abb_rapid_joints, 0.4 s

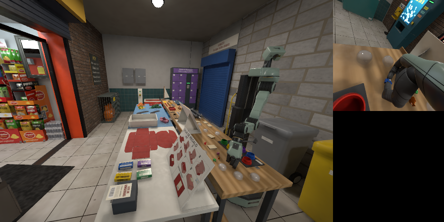R joints 57 33 72 6 -69 -9, 503 -574 3, 0 1 -100, 67 -74 0, 2, tips 22 38 129, 25 67 131, 8 52 80, -13 49 71. Torso joints 664. Base. Camera 1046 -1124 565, -95 14 -28, 14 99 2
MoveAbsJ [56.8,33.3,71.9,5.9,-68.7,-9.1], vmax, fine, tool0;
g_MoveTo 2.4;
Set_thumb [22.4,38.2,128.9];
Set_index [24.5,67.5,131.3];
Set_middle [8.1,51.9,79.9];
Set_ring [-13.3,49.3,71.3];
Set_torso [664.4];
Set_base [0.0,0.0,0.0];

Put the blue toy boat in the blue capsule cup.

MoveAbsJ [55.9,29.9,84.9,5.1,-78.2,-7.3], vmax, fine, tool0;
g_MoveTo 0.0;
Set_thumb [23.0,42.7,127.3];
Set_index [25.4,64.2,129.2];
Set_middle [8.1,52.3,78.8];
Set_ring [-13.2,49.8,70.2];
Set_base [0.1,0.0,0.0];
